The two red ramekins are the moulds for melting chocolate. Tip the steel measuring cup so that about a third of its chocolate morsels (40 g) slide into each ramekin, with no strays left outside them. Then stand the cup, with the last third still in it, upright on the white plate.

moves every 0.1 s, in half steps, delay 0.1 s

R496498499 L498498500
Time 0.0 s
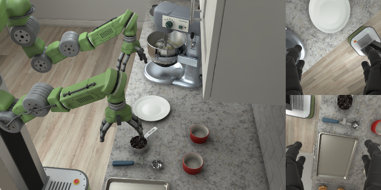C541 R474715439502600503600498509126t518426647i518574647m482574647r482426647e402681452 L481726562500600500423500437126t518574647i518426647m482426647r482574647e408691562

R498498500t500506500i500494500m500494500r500506500 L496500512500498500500
R498496502t500512500i500489500m500489500r500511500 L496504532500492500500
R499494504500500498500t500511500i500489500m500489500r500511500 L494508554500486500500
R499492504t500503501i500493502m500493502r500507502 L492510572500482500500
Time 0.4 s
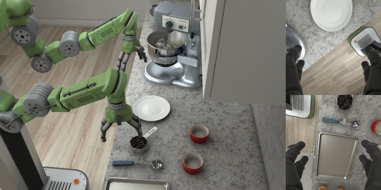C541 R474714439502600503600497509110t518437647i518563647m482563647r482437647e402681452 L481727568500600500426500433126t518574647i518426647m482426647r482574647e408692564

R501490504499498496500t500515503i500475503m500475503r500525503 L487512589500480500500
R503488505t500499499i500499499m500499499r500501499 L484512599500478500500
R505486505499498496500t500498498 L477510604500476500500
R505486505499498496500t500503499i500496499m500496499r500504499 L471506605500474500500
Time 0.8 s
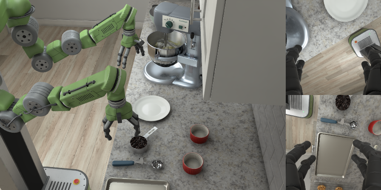C541 R476712440505600502599495510100t518440647i518556648m482556648r482444648e403680452 L478729587500600499437499422126t518574647i518426647m482426647r482574647e407694572

R505484507499498496500t500499500i500505499m500505499r500495499 L465504602502474500500
R503484507501500496500t500498499i500505499m500505499r500495499 L462500600502474500500
R503484505501500496500t500496499 L460496599502474500500
R501484504499498496500 L458492599502474500500
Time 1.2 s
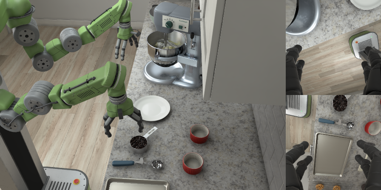C541 R477710441507600502599493511104t518440647i518559647m482559647r482441647e403679453 L471730608500600499453499412126t518574647i518426647m482426647r482574647e404695580

R501484504499498496500 L454490597502474498500
R501486504501498496500 L450486594502476498500
R501488504 L451486586502478498500
R499490504500498498500 L455484572502480498500
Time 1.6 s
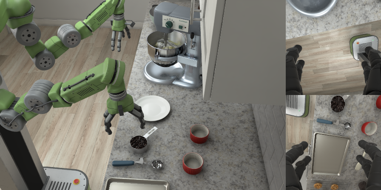C541 R478707443510600502599490512105t518439647i518560647m482560647r482440647e404678453 L462728628501600500469500405126t518574647i518426647m482426647r482574647e401694588

R498492502 L462488555502484498500
R498494500 L470488540502488498500
L481492524502492498500
L491496509
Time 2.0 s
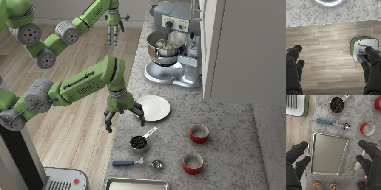C541 R479706443510599501599490513105t518439647i518560647m482560647r482440647e404678453 L456726637503600501478501403126t518574647i518426647m482426647r482574647e398693592

hold
hold
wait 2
L496496497
R494498497 L495496495
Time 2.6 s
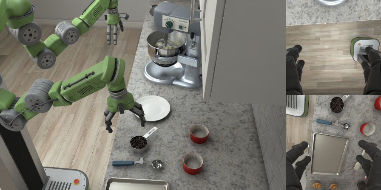C541 R479706443510599501599490513105t518439647i518560647m482560647r482440647e404678453 L456726638503600501478502402126t518574647i518426647m482426647r482574647e398693592

R492498497 L495496495
hold
R496498497
hold
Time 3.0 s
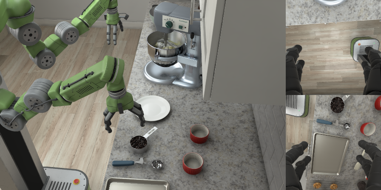C541 R478706443510599502599490513105t518439647i518560647m482560647r482440647e403678453 L455726637503600501478502402126t518574647i518426647m482426647r482574647e398693592

hold
R496504497 L496504497
R496514497e502518498 L496512497e502512500
R496526497e502530498 L496524497e502522500
R496538497e502538500 L498534498e502534500
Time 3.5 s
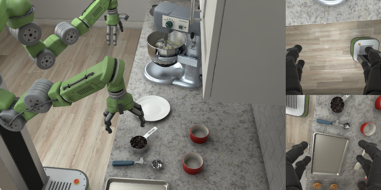C541 R478707443510599502599490513105t518439647i518560647m482560647r482440647e403681453 L455728637503600501478502402126t518574647i518426647m482426647r482574647e398695592

R498544498e502546500 L498544498e502544500
R498548500e502550500 L498548500e502548500
R498546500e502548500 L496546499e502548500
R496542499e502544500 L496542497e502544500
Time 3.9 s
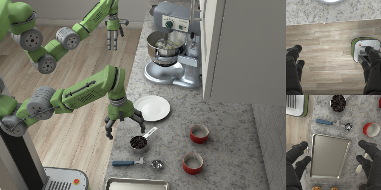C541 R478717443510599501599490513105t518439647i518560647m482560647r482440647e403690453 L455737637503600501478502402126t518574647i518426647m482426647r482574647e398705592

R496540497e502544500 L496540497e502544500
R496542497e502544500 L496540497e504544501
R496544497e502546500 L498542498e504546501
R496544497e502548500 L498544498e504546501
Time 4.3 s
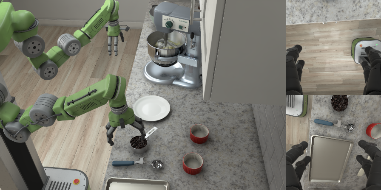C541 R478726443510599501599490513105t518439647i518560647m482560647r482440647e403699453 L455746637503600501478502402126t518574647i518426647m482426647r482574647e398714592

R498544498e502548500 L498544498e502546500
R498542498e502544500 L498540498e502544500
R496542499e502544500 L496540497e502544500
R496542499e502546500 L496542499e502544500
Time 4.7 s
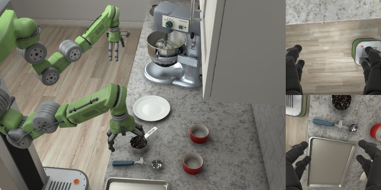C541 R478735443510599501599490513105t518439647i518560647m482560647r482440647e403708453 L455755637503600501478502402126t518574647i518426647m482426647r482574647e398723591

R496544499e502546500 L496544499e502544500
R498540498e502542500 L498538500e504540501
R498538498e502540500 L498536498e504540501
R496536497e502540500 L498536498e502540500
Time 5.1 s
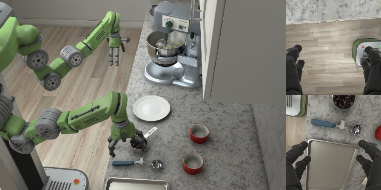C541 R478744443510599501599490513105t518439647i518560647m482560647r482440647e404717453 L455764637503600501478502402126t518574647i518426647m482426647r482574647e398732592

R496540497e500542500 L496538497e502542498
R496538497e502542500 L496538497e502540500
R498538500e502540500 L498536498e502540500
R498536500e502538500 L498536498e504538501
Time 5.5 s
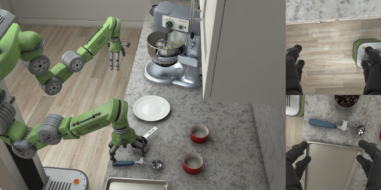C541 R478752443510599502599490513105t518439647i518560647m482560647r482440647e403725453 L455772637503600501478502402126t518574647i518426647m482426647r482574647e398740592

R498534498e502536500 L498532500e504536501
R496524497e502528498 L496524499e504526501
R496512497e502516498 Le504514501
Re502506500 L496502497
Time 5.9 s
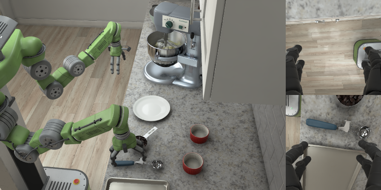C541 R478758443510599502599490513105t518439647i518560647m482560647r482440647e404731453 L455778637503600501478502402126t518574647i518426647m482426647r482574647e398745592

L498498498
hold
R498500500
hold
hold
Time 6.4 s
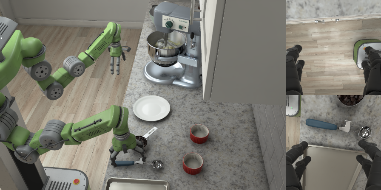C541 R478758443510599502599490513105t518439647i518560647m482560647r482440647e404731453 L455779637503600501478502402126t518574647i518426647m482426647r482574647e398745592

R498500498498500498500
R498500498496498497500
R500502500497494495500
R502502500495492495500
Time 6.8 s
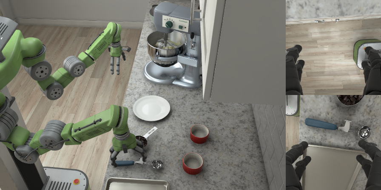C541 R478759443511599500598489514105t518439647i518560647m482560647r482440647e403732454 L455778637503600501478502402126t518574647i518426647m482426647r482574647e398745592

R504504501493492493500e497512506
R506504501491490493500
R508504501489488490500
R512502502488486486500e494520511
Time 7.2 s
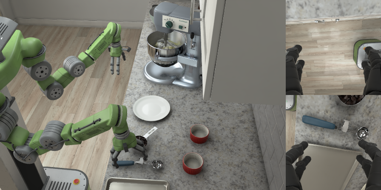C541 R480759443516599496597485521105t518439647i518560647m482560647r482440647e402735455 L455779637503600501478502402126t518574647i518426647m482426647r482574647e398746592

R515500506486484484500e488520512
R519496509486482482500
R523494511485480480500
R526492514483480475500e484528516
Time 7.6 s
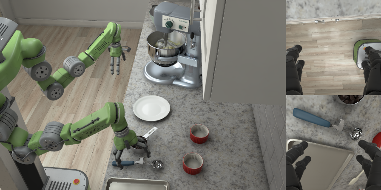C541 R484759445528595489591477534105t518439647i518560647m482560647r482440647e400740458 L455779637503600501478502402126t518574647i518426647m482426647r482574647e398746592

R530488518484480471500
R531478527484478467500
R534470533485476464500e475532517
R533460541486476458500
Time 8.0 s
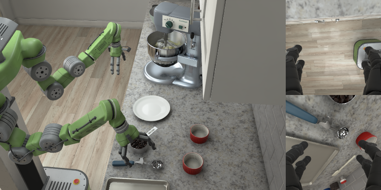C541 R492756449549586484579464551105t518439647i518560647m482560647r482440647e396746462 L455779637503600501478502402126t518574647i518426647m482426647r482574647e398746592

R531450549488476454500e469532518 Le502498500
R529446555484472453500
R529454555472464458500e467530516
R529482551446450466500e467532516 Le502498500
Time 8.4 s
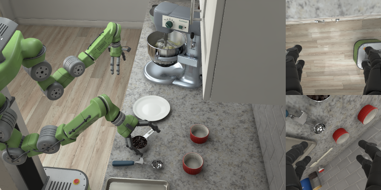C541 R499745460575565488554450568105t518439647i518560647m482560647r482440647e390752465 L455778637503600501478502402126t518574647i518426647m482426647r482574647e398745592

R530512547422442477500e468530514
R530530547406440483500e470532514
R527532552398440481500e468528512
R520532559394442479500e466530511
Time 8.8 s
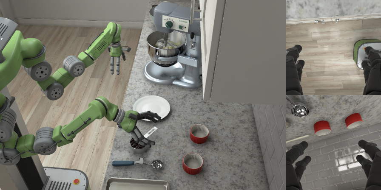C541 R506747471589546491513493599105t518439647i518560647m482560647r482440647e384758468 L455779637503600501478502402126t518574647i518426647m482426647r482574647e398745592

R511530568394444477500e464530509
R503530577393446473500e465530507
R494528582389448468500e463528505
R487524581388452462500e461526503
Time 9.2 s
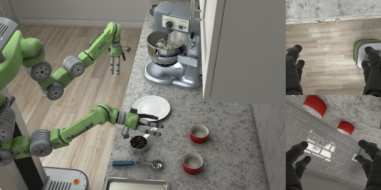C541 R509753486597526501482565574105t518439647i518560647m482560647r482440647e376764470 L455779637503600501478502402126t518574647i518426647m482426647r482574647e398745591

R486498559381464455500
R497448506366484445500
R507392449350506434500
R509360421336524430500
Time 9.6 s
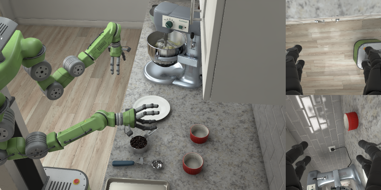C541 R508748494600498510503600492105t518439647i518560647m482560647r482440647e372766469 L455779637503600501478502402126t518574647i518426647m482426647r482574647e398745591

R499352423328536431500
R488366442325544435500
R481384461325550439500e521496481
R481414477324554443500
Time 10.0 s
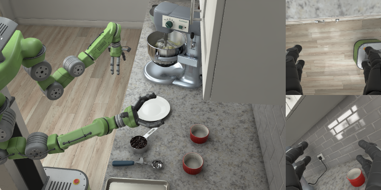C541 R507719481591461512520518404105t518439647i518560647m482560647r482440647e376763465 L455779637503600501478502402126t518574647i518426647m482426647r482574647e398745591

R483444490324552445500
R488474510341534451500e530494476
R492498539393496471500e535486479
R493516564448462499500e543484484
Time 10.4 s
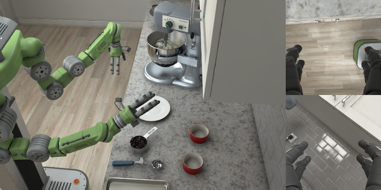C541 R505709482582456538481418446105t518439647i518560647m482560647r482440647e381761461 L455778637503600501478502402126t518574647i518426647m482426647r482574647e398745591

R490530569477446521500e546484486
R487542563483444534500e548480487
R483550546480450540500e545476484
R482558530477458545500e543474484
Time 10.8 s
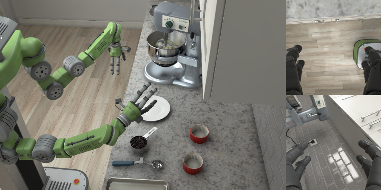C541 R503717496567478571510408462105t518439647i518560647m482560647r482440647e390758458 L455779637503600501478502402126t518574647i518426647m482426647r482574647e398745591

R482562516475466549500e544474486
R482566501473472551500e543472484
R480568485470480552500e540470486
R480566471468486552500e536468485
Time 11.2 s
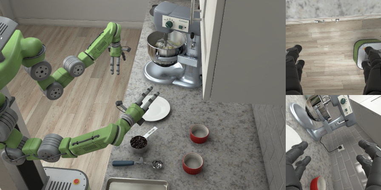C541 R499732499551512585547413484105t518439647i518560647m482560647r482440647e397753455 L455779637503600501478502402126t518574647i518426647m482426647r482574647e398745591

R480564457465492550500e536468485
R481558447465498548500e533468484
R480550443469504548500
R478536442477512549500e522468487
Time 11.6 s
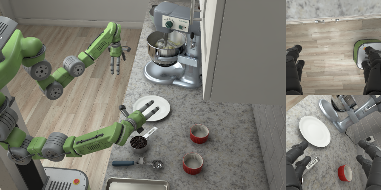C541 R495746490537547580574433505105t518439647i518560647m482560647r482440647e403747452 L455779637503600501478502402126t518574647i518426647m482426647r482574647e398745591

R477522450485516546500e518476488
R477512460494518544500e514478490 Le502502500
R478506467496518540500e509476491 Le502504500
R480504469497520536500
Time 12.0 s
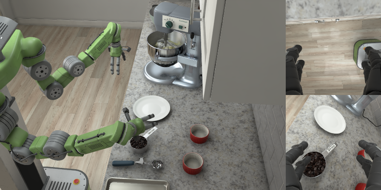C541 R491751481527564572592461500105t518439647i518560647m482560647r482440647e405742450 L455778637503600501478502402126t518574647i518426647m482426647r482574647e398745592

R482502469496520532500e509484493
R482502471496518530500e507484493 Le502502500
R484502473496516526500e507484493 Le502504500
R488500474497516522500
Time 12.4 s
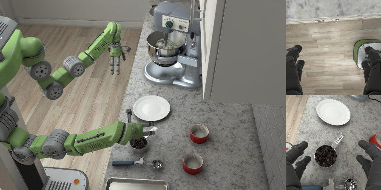C541 R488752475521571567598482488105t518439647i518560647m482560647r482440647e406739449 L455779637503600501478502402126t518574647i518426647m482426647r482574647e398746592

R489502476497514520500e507490495
R489500478495514518500e509494495
R490498482496512514500
R492498485496510512500
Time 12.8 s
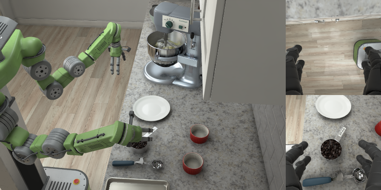C541 R486752470518576563597495478105t518439647i518560647m482560647r482440647e406737448 L455779637503600501478502402126t518574647i518426647m482426647r482574647e398746592

R494500487499506508500
R493500491499504506500
R495500493499504504500
hold
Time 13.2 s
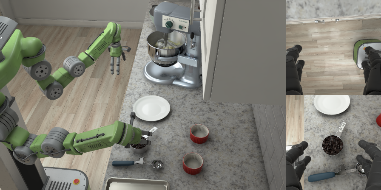C541 R485753468517577561597500474105t518439647i518560647m482560647r482440647e406735447 L455779637503600501478502402126t518574647i518426647m482426647r482574647e398746592

hold
hold
R499516510t500506500i500496500m500496500r500504500
R501536518i500495500m500495500r500505500
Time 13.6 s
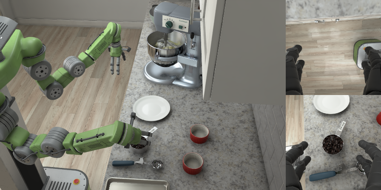C541 R485753468517578561596500473103t518441647i518560647m482560647r482440647e406736448 L455779637503600501478502402126t518574647i518426647m482426647r482574647e398746592

R502558527t500505500i500495500m500495500r500505500e504554513 Le502498500
R504568529t500503501i500493501m500493501r500507501
R504578529t500515500i500476500m500476500r500524500
R503574523t500500499i500499500m500499500r500501500
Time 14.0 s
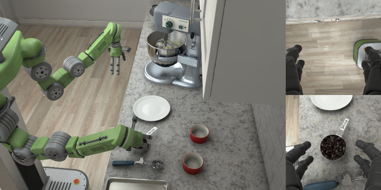C541 R486767474517578561596500473082t518450647i518548647m482548647r482452647e406747451 L455779637503600501478502402126t518574647i518426647m482426647r482574647e398745592

R500564514t500496499i500506499m500506499r500494499
R499548506
R498532502
R498520500
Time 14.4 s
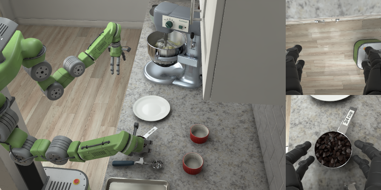C541 R487778476517578561596500473091t518446646i518553646m482553646r482447646e404755452 L455779637503600501478502402126t518574647i518426647m482426647r482574647e398745592

R498508500
hold
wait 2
R496502497t500509500i500494500m500494500r500506500
R496504497
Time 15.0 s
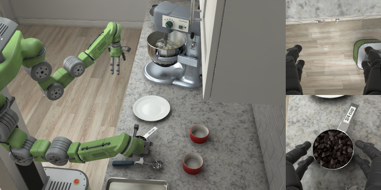C541 R487779477517578561596500473091t518446646i518553646m482553646r482447646e404755452 L455779637503600501478502402126t518574647i518426647m482426647r482574647e398745592

Rt500506500i500494500m500494500r500506500
Rt500501500i500494500m500494500r500506500
Rt500495500i500494500m500494500r500506500
Ri500499500m500494500r500506500
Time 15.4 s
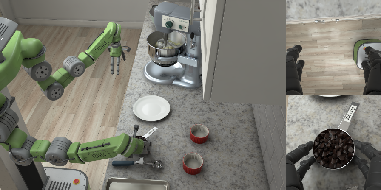C541 R487780476517578561596500473078t518453646i518547646m482545646r482455646e404756452 L455779637503600501478502402126t518574647i518426647m482426647r482574647e398745592

Ri500501500m500495500r500505500
Rm500495500r500505500
Rm500495500r500505500
Rm500495500r500499500
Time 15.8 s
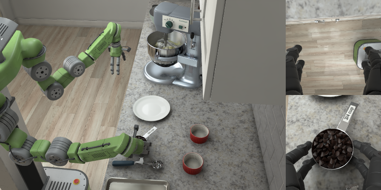C541 R487780476517578561596500473082t518449646i518547646m482539646r482460646e404756452 L455779637503600501478502402126t518574647i518426647m482426647r482574647e398745592

Rm500499500r500499500
Rt500517499i500479498m500481497r500520497
Rt500532496i500459492m500463489r500540489
Rt500541490i500447481m500450478r500553478
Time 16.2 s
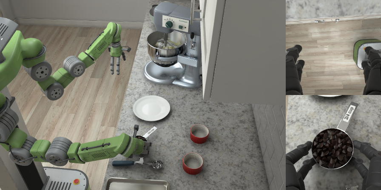C541 R487780476517578561596500473074t518454646i518544646m482536646r482461646e404756452 L455779637503600501478502402126t518574647i518426647m482426647r482574647e398745592

Rt500540489i500446480m500450477r500552477
Rt500540489m500450477r500552477
R498494498
R498486498m500449477
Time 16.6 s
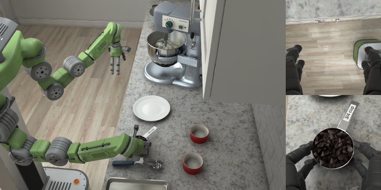C541 R487780476517578561596500473072t519456646i518544646m482535646r482463646e404756452 L455779637503600501478502402126t518574647i518426647m482426647r482574647e398745592

R501472494500502500500
R505460491500506500500
R514452484500514498500
R526448475500522498500
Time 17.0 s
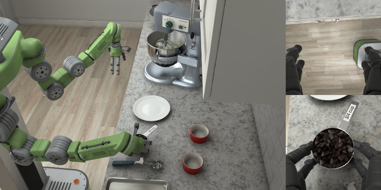C541 R488774475518578560596501470072t519456646i518544646m482535646r482463646e405752451 L455779637503600501478502402126t518574647i518426647m482426647r482574647e398745592

R533454468498528500500
R537460465498532500500
R540470463498534500500
R542474461498534498500
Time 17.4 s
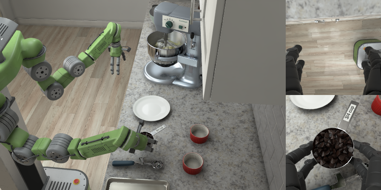C541 R496766469530579554588500452072t519456646i518544646m482535646r482463646e408747450 L455779637503600501478502402126t518574647i518426647m482426647r482574647e398745592

R540480461496534497500
R540484463496534497500
R542484463496534499500
R542486463494534499500
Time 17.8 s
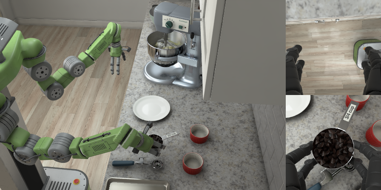C541 R505763461542579544574498433072t519456646i518544646m482535646r482463646e411745449 L455779637503600501478502402126t518574647i518426647m482426647r482574647e398745592

R541488465494534499500
R541492465494534499500
R541492465492534499500
R542494463490534499500
